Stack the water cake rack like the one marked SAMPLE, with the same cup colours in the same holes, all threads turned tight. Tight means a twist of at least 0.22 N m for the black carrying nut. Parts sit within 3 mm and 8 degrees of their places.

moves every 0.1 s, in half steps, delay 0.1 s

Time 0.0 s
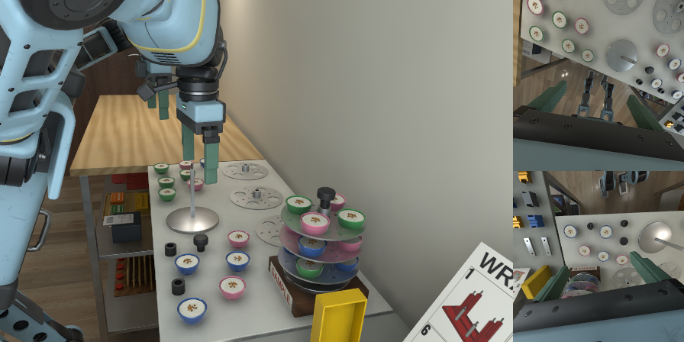C522 R477566414499600499456500590110e457489344 L442559489500600500544500410110e404516554

hold
R501500498
R502500494500502500500
R505498487502506501500
R509498478502512501500
R510498468503516503500
R511498461503518503500
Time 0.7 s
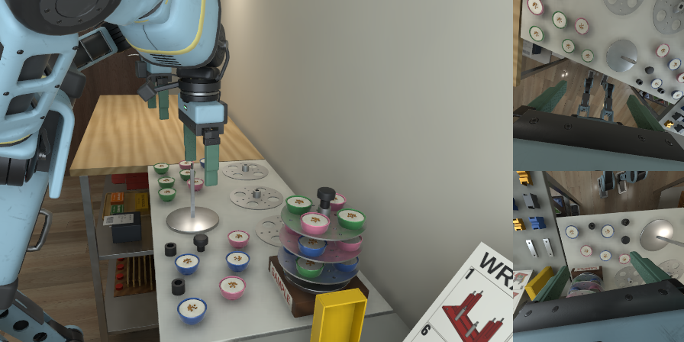C522 R478566411499600501461499592110e456491338 L442559489500600500544500410110e404516554

R509500454505522504500
R507504449506524507500e478530446
R506508446507526509500
R501514447506526511500
R496522449508526514500
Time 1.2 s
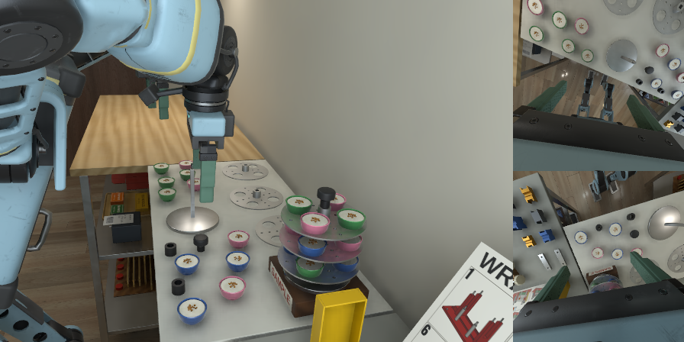C522 R480567398493599508483491598110e451502323 L442559489500600500544500410110e404516554

R490526455509526516500
R484532464510522519500
R480538473511518521500e496590455
R475544486511514526500e504598463
R468546498511510528500e511598476
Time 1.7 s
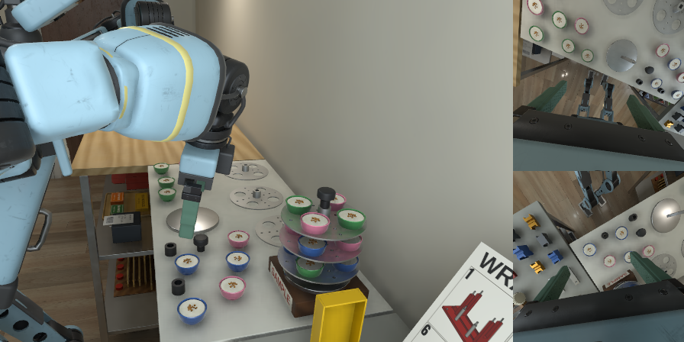C522 R476576388478596520506481598110e449525310 L442559489500600500544500410110e404516554

R466546510509504527500e520600488
R462544522507498526500e528600500
R461542530505492526500e536600512
R460538538502488522500e542594525
R457532544501482520500e548588538
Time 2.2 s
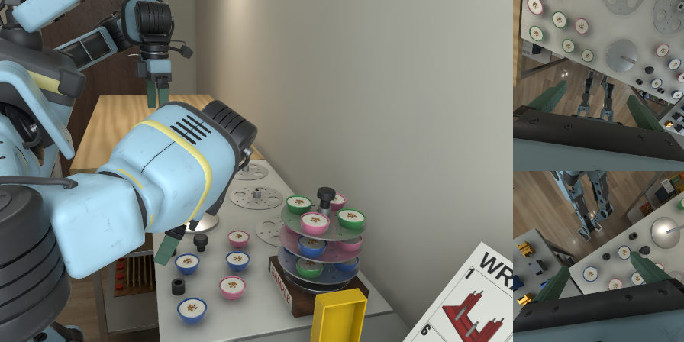C522 R466588393455586526510476597110e457551312 L442559489500600501544500410110e404516554

R457526545498478516500e552576548
R459522544494476515500e556558556
R462518543494474510500e555548562
R463514539491472507500e554538566
R465510534490472503500e550528569
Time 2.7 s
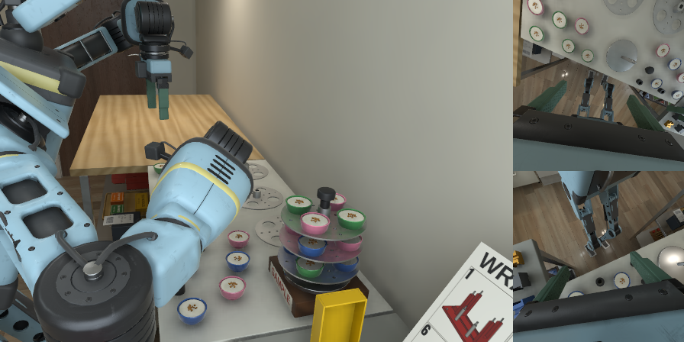C522 R455594405440579511492480598110e471567327 L442559489500600501544501410110e404516554

R469508529489474500500e547518567
R474508522488474498500e542510563
R478504517489476496500e536502561
R483502515490480494500e530498555
R487504512490482494500e526496549
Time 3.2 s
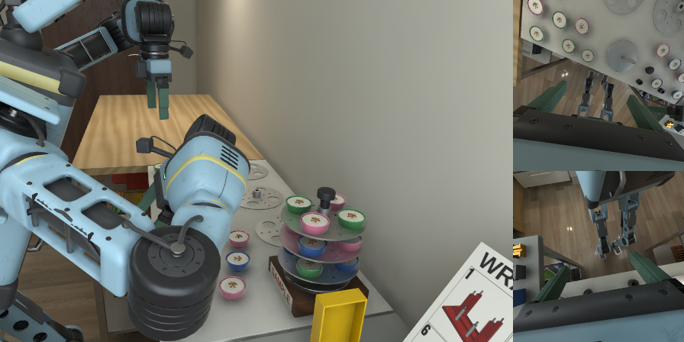C522 R448596411442580488468491594110e482569344 L442559489500600501544501410110e404516554

R490502509491484495500e521494540
R492502503493488495500e514494531
R495502502495492496500
hold
hold
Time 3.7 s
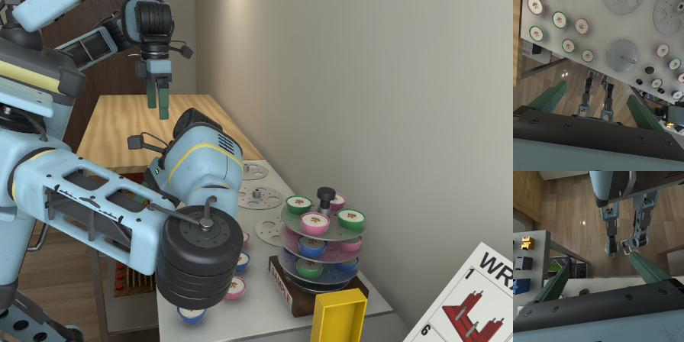C522 R446596413448582476457500590110e486568352 L442559489500600501544500410110e404516554

R500500500500500500500
hold
hold
R506510513500500500460e506492511
R514522529500500500460e513484522
R525536551500500500460e518484541
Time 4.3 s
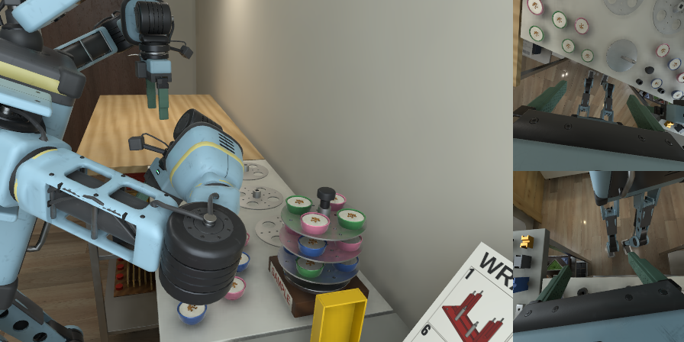C522 R447599416448582475457500590089e487567354 L442559489500600501544501410110e404516554

R533548564500500500460e517500556
R537556570500500500467e511518565
R535556569501500498500
R528544554
R518530537
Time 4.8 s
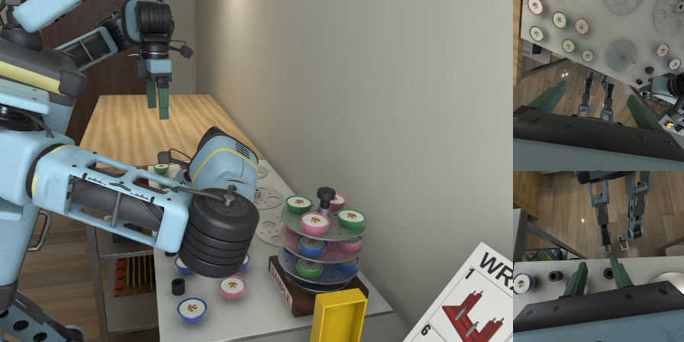C522 R456612433448582475456500590042e490570370 L443559489500600501544500410110e404516554

R508516518
R502506505
hold
R500500500500500500500
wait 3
R498508499
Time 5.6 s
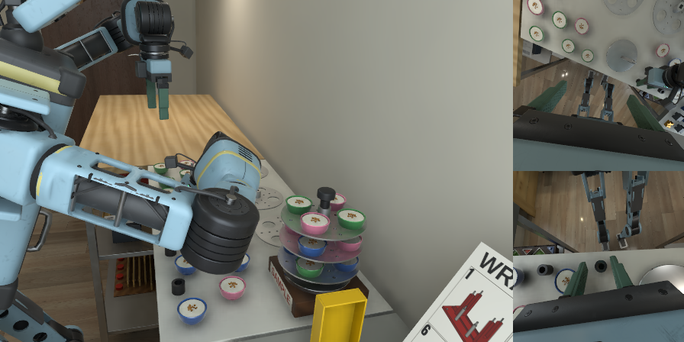C522 R457614436448582475456500590042e490571372 L442559489500600500544500410110e404516554

R496520500
R496534500
R497540501
R500534500
R500522500
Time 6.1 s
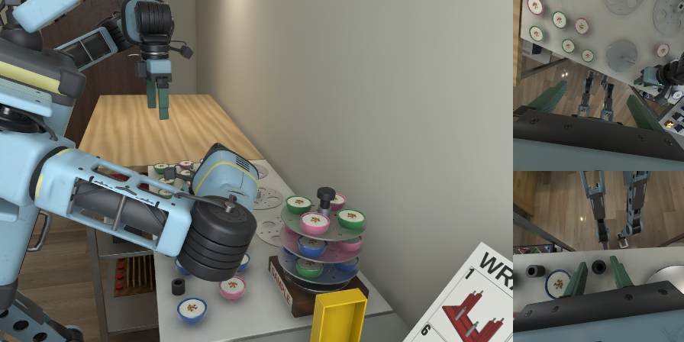C522 R456622436448582475456500590042e489575372 L442559489500600500544500410110e404516554

R500510500
hold
hold
R500500500500500500460 L500500500500500500460
R500500500500500500460 L500500500500500500460
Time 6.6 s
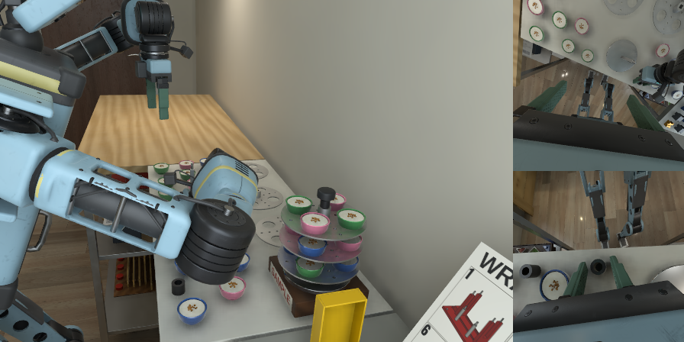C522 R456623436448582475456500590033e489575372 L442559489500600500544500410109e404516554

R500500500500500500467 L500500500500500500460
L500500500500500500460
L500500500500500500460
hold
hold
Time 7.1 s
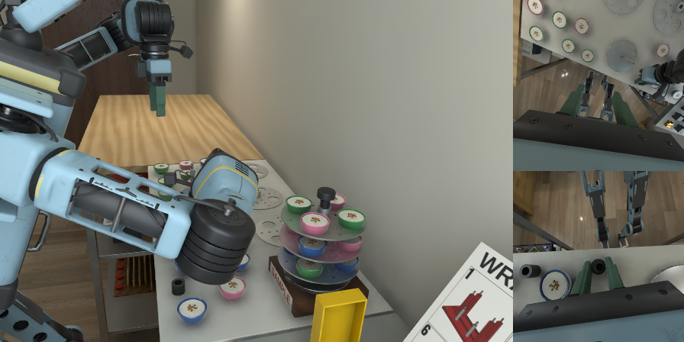C522 R456623436448582475456500590025e489575372 L442559489500600500544500410040e404516554

hold
R500496500 L501502503500502500500
R500480500 L509510514499518504500
R500464500 L521520529498536506500
R502460505 L533532547496558509500
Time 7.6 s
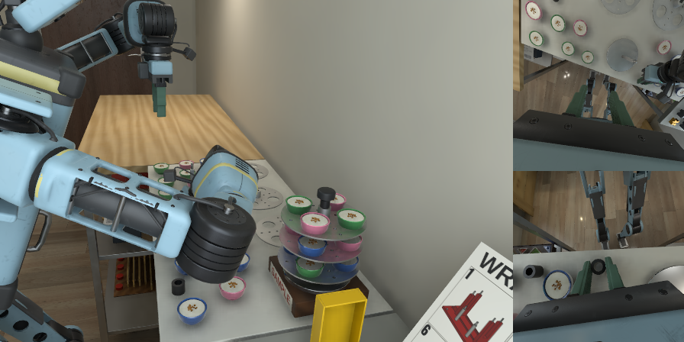C522 R456619436449582475456500590025e489574372 L445561492498600500532500405040e404520555

R502462511500502500500 L543542562498576512500
R504448523500504500500e511468521 L548548570501584515500
R505426536499504502500e517442533 L550550571505588515500
R508412546499506502500e518436543 L548550570506588513500
R509408549500506500500e512442546 L549550573508588514500
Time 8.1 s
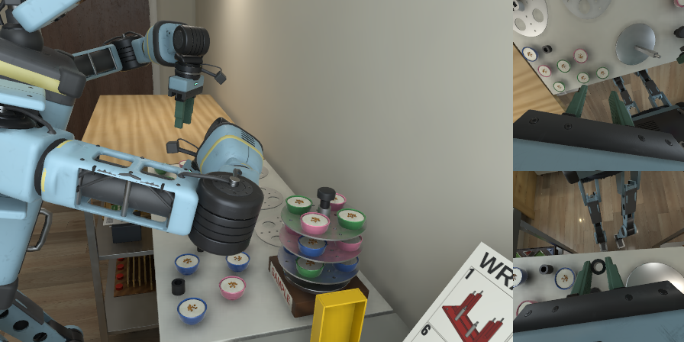C522 R457602443447582477460500591025e493563379 L457574510486599507457500410040e408533556

R508410550500506500500e509432544 L551548573510588513500e515514489
R510414557500508500500e505432549 L553548572513590510500e509488488
R511424565502510501500e499448558 L553552574517592507500e505488493
R513450582502510501500 L557552580518596503500e499502502
R516474596500512500500 L560554583519600501500e491514512
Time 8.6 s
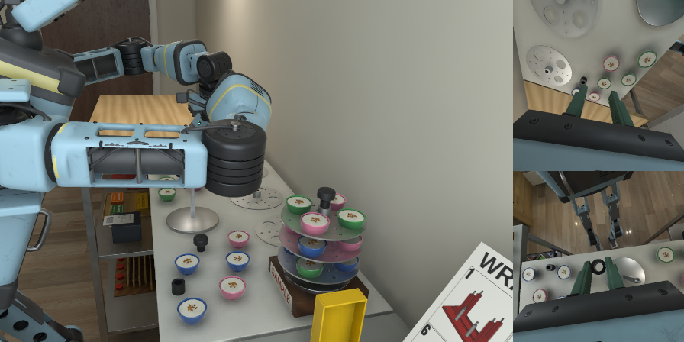C522 R460582460446582481467500594025e493548394 L471588530491595530404500473040e410534555

R514492585500512500500 L561556586520602499500e481520521
R510498562501508498500 L562554584519602495500e469530531
R506502530501504498500 L563552580519602490500
R503502510 L562554578518602488500
L560550573515596484500
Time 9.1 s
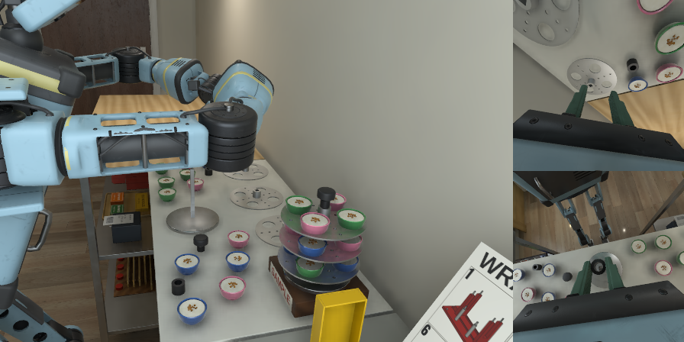C522 R463581474445582484473501596025e490546406 L487603553528589537422499562040e402542563

L555544569511588483500
L546536559508574484500e463526522
L535526543505556487500
L522516526504536491500
L512504509500516494500
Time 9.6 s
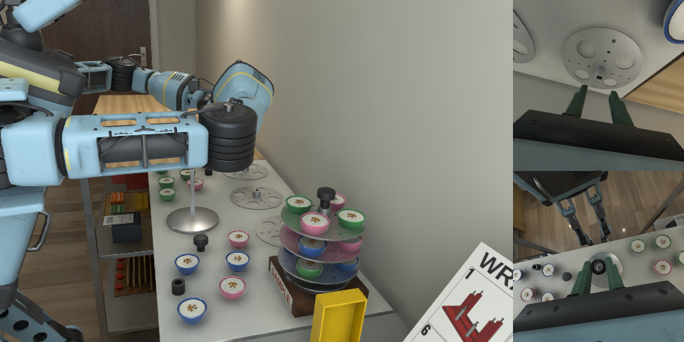C522 R463581474445582484473500596025e490547406 L497613566554583517471499596040e394549568

hold
L500498500501500498500
hold
hold
hold
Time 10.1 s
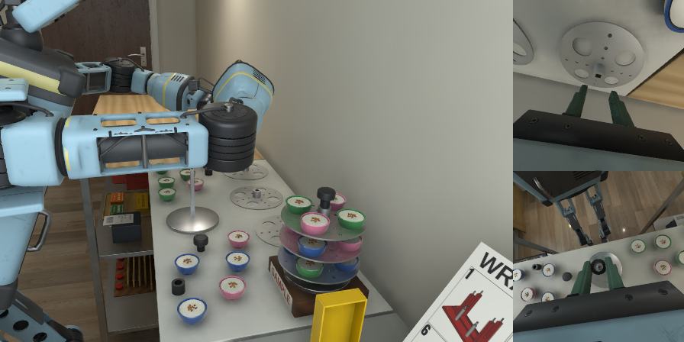C522 R463581474445582484473500596025e490547406 L498613567555582516473500596040e393549568

R499506497 L501512496
R500512496 L500524494
R501522496 L500540494499502502500
R501532498 L500544496
R500544500 L499540497500500500500
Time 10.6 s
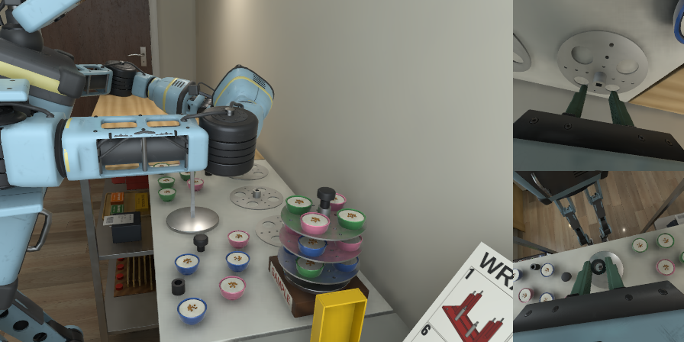C522 R463585473445582484473500596025e490549405 L498620565555582515473500596040e394553567

R500552500 L501524498
R500566500 L500512500
R500580500
R500588500e496538499
R500588500
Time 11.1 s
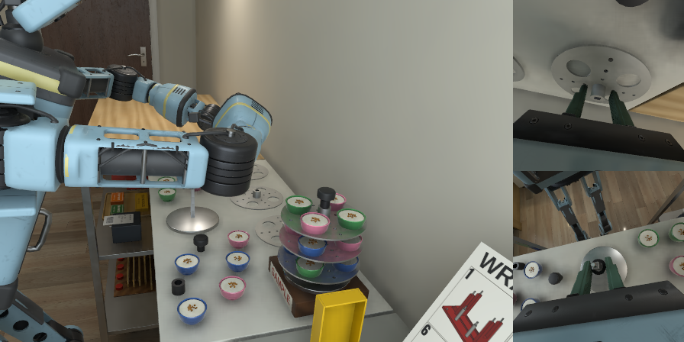C522 R463604473445582484473500596025e490559405 L498624565555582516473500596040e395555567

R500582500
R500572500
R502548501
R500526500
R500510500
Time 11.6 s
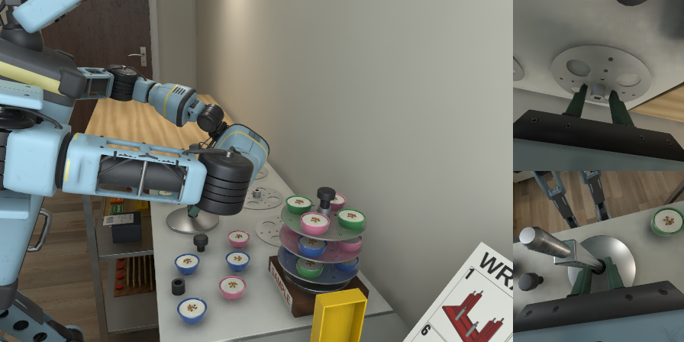C522 R463620474445582484473500596025e488567405 L498624565555582516473500596040e395555567

hold
hold
R500500500500500500538 L500500500500500500460
hold
hold
hold
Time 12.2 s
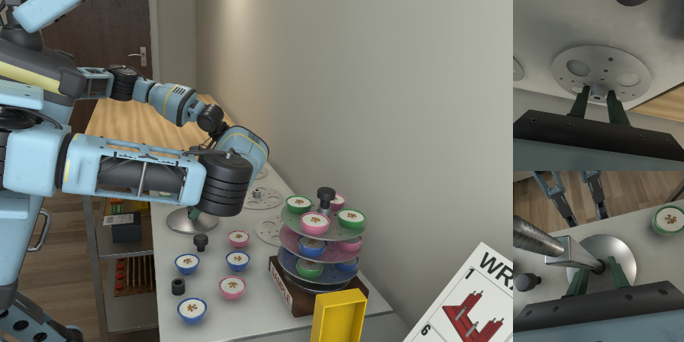C522 R463620474445582484473500596050e488567405 L498623565555582516473500596023e395555567

hold
hold
R512482502 L500490500
R533452509 L500470500
R541440511 L498458493
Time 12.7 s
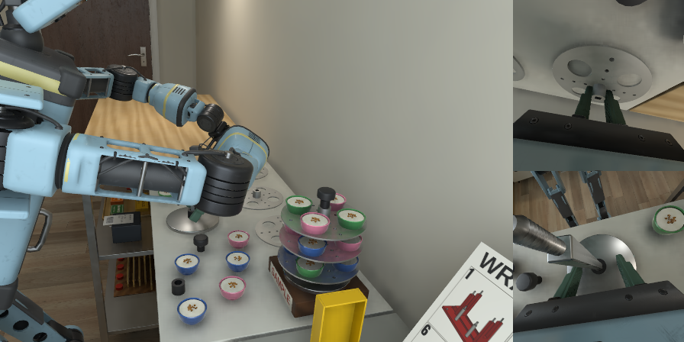C522 R465618474445582484473500596063e488565406 L498622565555582516473500596023e394554567

R531452510 L494460483e494474504
R527460497 L486452464e489468506
R534450483501500498500 L477434437499502502500e486462508
R531460452501498496500 L469420413e489460506
R518484415503498493500e524482411 L467414403500502500500e494456504
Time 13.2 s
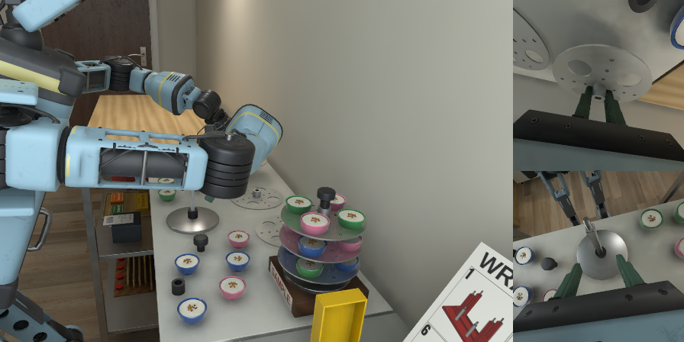C522 R474604473446583484473500596063e490557403 L494607555555582515474500596023e391545569

R507506387502498490500 L466414401500504500500
R503510377502496490500 L466412399
R499516375504496491500 L464420398499502502500
R499516375504496491500 L464424398499502502500
R500516373502496490500e482494375 L462440393499504502500
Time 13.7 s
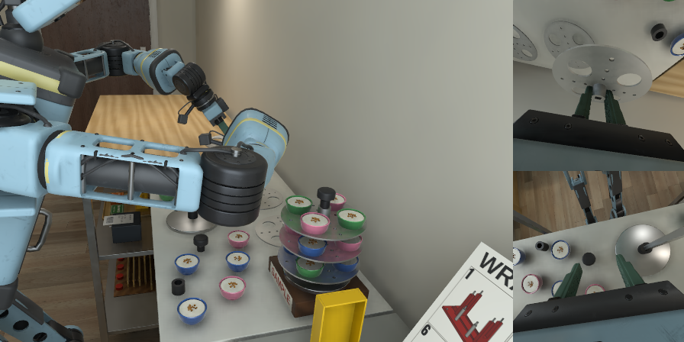C522 R476605442454588486470500595063e493557369 L485584528556582514476500597023e393533566

R502516374502496490500e472490380 L459466385e538462468
R501514376502496490500e461488380 L457490378
R499514375503496493500 L457502374502502501500
R502516374503496493500 L457510374501504503500
R501514376502496490500 L456510376499504502500
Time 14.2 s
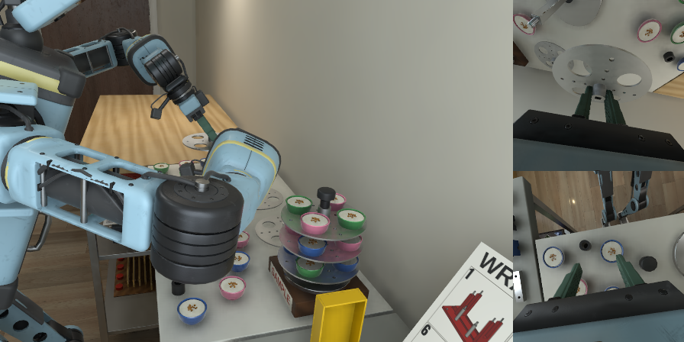C522 R476610408462592487466499594063e480554336 L474578496556582513478500598023e408526555

R500512395501496492500 L462510393
R499508425500498494500 L472508423500502500500
R500506457 L485504456
R502502484 L494502483
R501500498500498500500
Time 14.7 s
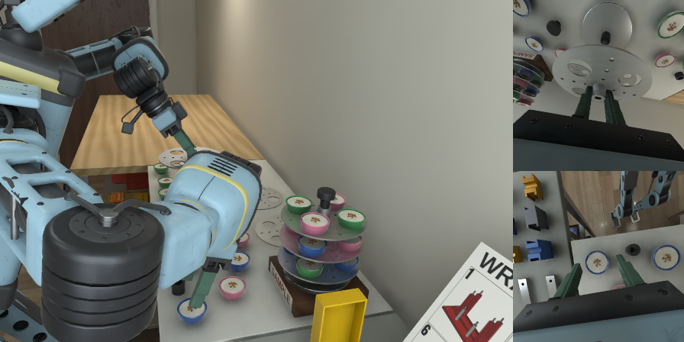C522 R476612387468594488465500594063e468552321 L466580475556582512480500598023e418525543

hold
hold
hold
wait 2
R501510498 L500504500
R501522496 L502510501
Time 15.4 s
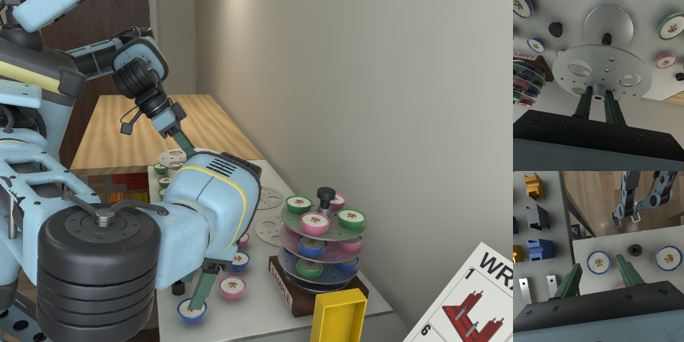C522 R476612387468594488464500593063e468552321 L466580475556582512480500598023e419525543

R500534496 L503520499500502500500
R499540497 L503528499
R500534500 L500536500
R500524500 L500542500
L498554499
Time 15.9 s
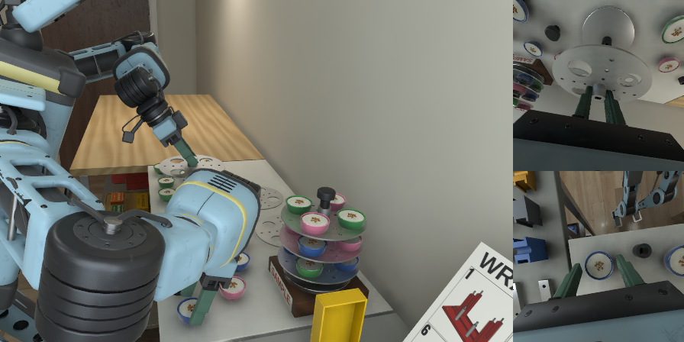C522 R476621386468594488464500593063e469554321 L467587475556582511480500598023e420530543

L500568500e511534494
L500578500
L501578498
L500574500
L500564500
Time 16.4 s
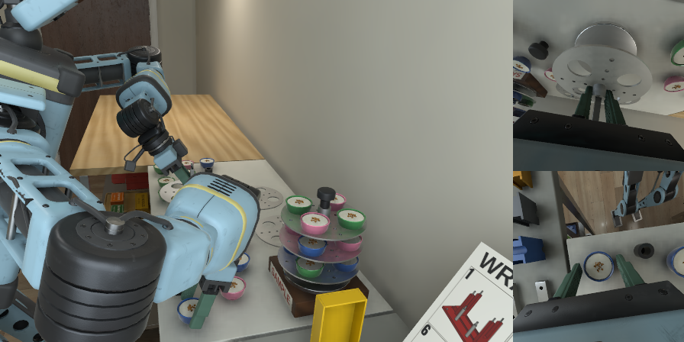C522 R476622386468594488464500593063e469554322 L466607475556582511480500598023e423541541

L500544500
L502522501
L501508498
hold
hold
